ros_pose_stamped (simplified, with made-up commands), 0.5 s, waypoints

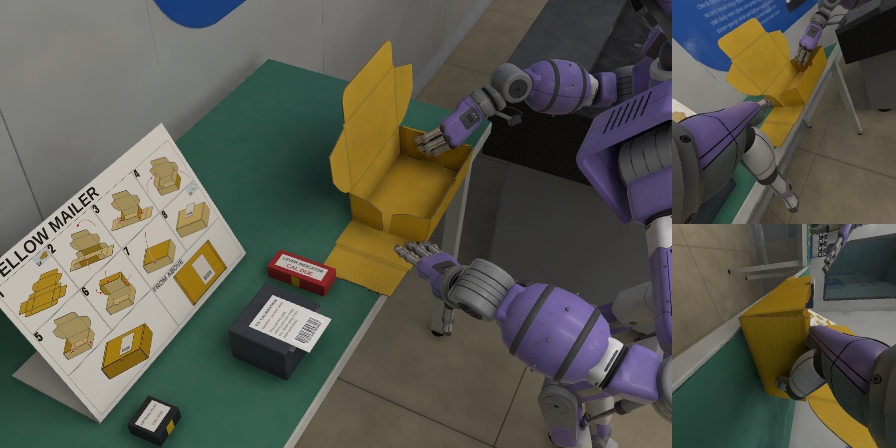R 530 -86 846, 76 8 -64, -7 100 4, 4, tips 15 39 122, 21 58 124, 4 58 124, -12 59 122. L 329 331 876, 13 -12 -98, -75 64 -18, 96, tips 4 12 121, 27 -143 97, 4 -153 102, -18 -147 95. Base. Camera 89 1122 1821, 35 -63 -69, -88 -48 -1
right_pose: {position: {x: 0.5297, y: -0.0860, z: 0.8459}, orientation: {x: -0.025, y: 0.906, z: 0.033, w: 0.421}}
right_gripper: {position: 0.0036}
right_thumb: {thumb_x: 0.0149, thumb_y: 0.0393, thumb_z: 0.1220}
right_index: {index_x: 0.0211, index_y: 0.0576, index_z: 0.1239}
right_middle: {middle_x: 0.0039, middle_y: 0.0583, middle_z: 0.1241}
right_ring: {ring_x: -0.0120, ring_y: 0.0590, ring_z: 0.1215}
left_pose: {position: {x: 0.3292, y: 0.3314, z: 0.8755}, orientation: {x: -0.415, y: 0.905, z: -0.081, w: 0.036}}
left_gripper: {position: 0.0960}
left_thumb: {thumb_x: 0.0043, thumb_y: 0.0121, thumb_z: 0.1210}
left_index: {index_x: 0.0269, index_y: -0.1432, index_z: 0.0969}
left_middle: {middle_x: 0.0044, middle_y: -0.1529, middle_z: 0.1021}
left_ring: {ring_x: -0.0184, ring_y: -0.1474, ring_z: 0.0947}
base: {forward: 0.0000, left: 0.0000, turn_left: 0.000}

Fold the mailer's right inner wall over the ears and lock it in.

right_pose: {position: {x: 0.5297, y: -0.0860, z: 0.8372}, orientation: {x: -0.024, y: 0.906, z: 0.034, w: 0.422}}
right_gripper: {position: 0.0000}
right_thumb: {thumb_x: 0.0150, thumb_y: 0.0614, thumb_z: 0.1122}
right_index: {index_x: 0.0201, index_y: 0.0443, index_z: 0.1187}
right_middle: {middle_x: 0.0050, middle_y: 0.0483, middle_z: 0.1205}
right_ring: {ring_x: -0.0115, ring_y: 0.0541, ring_z: 0.1198}
left_pose: {position: {x: 0.3293, y: 0.3313, z: 0.8755}, orientation: {x: -0.415, y: 0.905, z: -0.081, w: 0.036}}
left_thumb: {thumb_x: 0.0041, thumb_y: 0.0118, thumb_z: 0.1211}
left_middle: {middle_x: 0.0043, middle_y: -0.1529, middle_z: 0.1022}
left_ring: {ring_x: -0.0184, ring_y: -0.1476, ring_z: 0.0947}
base: {forward: -0.0001, left: 0.0000, turn_left: 0.000}
